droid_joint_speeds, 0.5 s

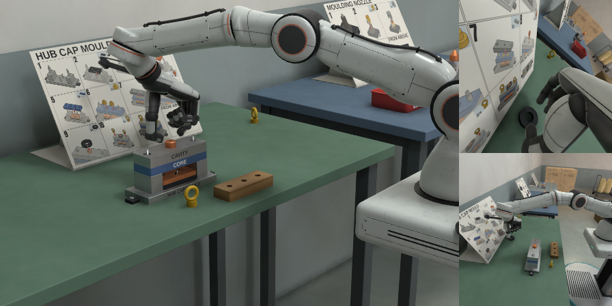R joints -18 65 37 -71 112 75, 789 94 33, -2 -1 -100, 0 -100 1, 31, tips 23 30 158, 23 103 160, 9 62 105, -14 57 94, -30 56 84. Torso joints 489. Base. Camera -550 1365 608, 63 -71 -32, -75 -67 -1

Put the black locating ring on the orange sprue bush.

[0.00, -0.01, 0.02, 0.01, -0.02, 0.04, 0.77, 0.000, 0.000, 0.000, 0.000, 0.000, 0.000, 0.000, 0.000, 0.000, 0.000, 0.000, 0.000, 0.000, 0.000, 0.000, 0.000, 0.000, 0.000, 0.000]
